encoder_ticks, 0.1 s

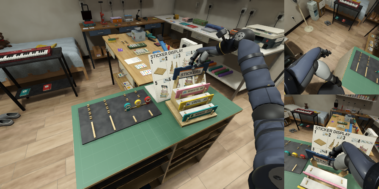R joints 51 57 -8 71 79 -86 5, 593 -474 250, 4 47 -88, 100 -3 3, 1, tips 15 38 124, 24 54 125, 6 54 126, -10 43 56, -22 42 51. L joints 72 94 -28 131 100 -95 108, 376 333 361, 24 -58 -78, -59 -72 36, 96, tips 15 12 123, 21 -106 124, 4 -106 125, -13 -107 122, -28 -104 102. Torso joints 703. Base. Head -20 41. Camera 129 -29 573, 71 -25 -66, -34 -94 0
2625,2693,1959,2860,2944,1070,2110,1,15,38,124,24,54,125,6,54,126,-10,43,56,-22,42,51,2868,3113,1727,3533,3191,966,3272,96,15,12,123,21,-106,124,4,-106,125,-13,-107,122,-28,-104,102,703,0,0,2048,1823,2518

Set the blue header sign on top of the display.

2607,2692,1964,2862,2946,1080,2105,0,15,53,119,23,48,123,5,47,123,-10,43,55,-21,42,51,2868,3113,1727,3533,3191,965,3272,96,15,12,123,21,-106,124,4,-106,125,-13,-107,122,-28,-104,102,703,0,0,2048,1823,2518
